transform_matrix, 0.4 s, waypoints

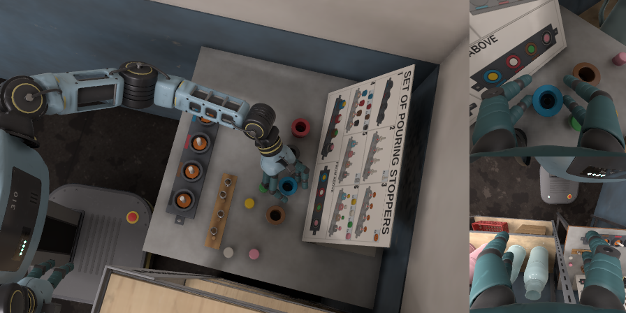R 234 -134 348, 0 0 -100, 0 100 0, 112, tips 19 -66 131, 19 66 131, -19 66 131, -19 -66 131. L 671 209 46, 48 -52 -71, -73 -68 0, 46, tips 19 31 131, 19 -32 131, -19 -32 131, -19 32 131. Base. Camera 573 -37 1295, -5 24 -97, 99 16 -1
right matrix: -1.000 0.001 -0.002 0.234 0.001 1.000 -0.001 -0.134 0.002 -0.001 -1.000 0.348; gripper: 0.112; thumb: 0.019 -0.066 0.131; index: 0.019 0.066 0.131; middle: -0.019 0.066 0.131; ring: -0.019 -0.066 0.131
left matrix: 0.479 -0.733 0.483 0.671 -0.517 -0.681 -0.519 0.209 0.709 -0.001 -0.705 0.046; gripper: 0.046; thumb: 0.019 0.031 0.131; index: 0.019 -0.032 0.131; middle: -0.019 -0.032 0.131; ring: -0.019 0.032 0.131
base: 0.000 0.000 0.000

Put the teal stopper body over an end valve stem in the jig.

right matrix: -1.000 0.001 -0.001 0.234 0.001 1.000 -0.001 -0.134 0.001 -0.001 -1.000 0.348
left matrix: 0.480 -0.737 0.477 0.636 -0.521 -0.676 -0.520 0.234 0.706 0.001 -0.709 0.086; gripper: 0.026; thumb: 0.019 0.025 0.130; index: 0.019 -0.023 0.130; middle: -0.019 -0.023 0.129; ring: -0.019 0.023 0.129
